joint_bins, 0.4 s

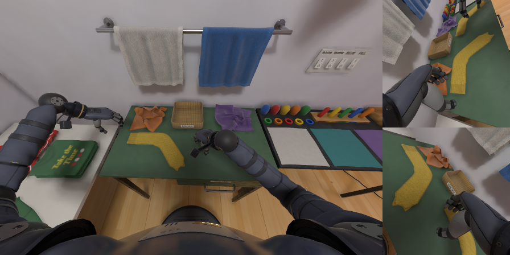R joints 22 24 -45 126 18 -88 30, 428 -49 915, 0 0 -100, 89 45 0, 56, tips 15 12 125, 21 82 126, 4 83 125, -12 83 122, -28 85 110. L joints 25 58 -14 89 89 -80 -53, 509 386 958, 0 0 -100, -50 86 0, 56, tips 15 -11 125, 21 -82 125, 4 -83 125, -12 -83 122, -28 -85 110. Torso joints 751. Base. Head 0 52. Camera 126 0 1455, 62 0 -79, 0 -100 0

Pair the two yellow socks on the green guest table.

132 97 102 108 106 129 130 148 128 128 128 128 128 128 128 128 128 128 128 128 128 128 128 158 99 103 87 121 109 76 149 128 128 128 128 128 128 128 128 128 128 128 128 128 128 128 128 128 128 128 128 128
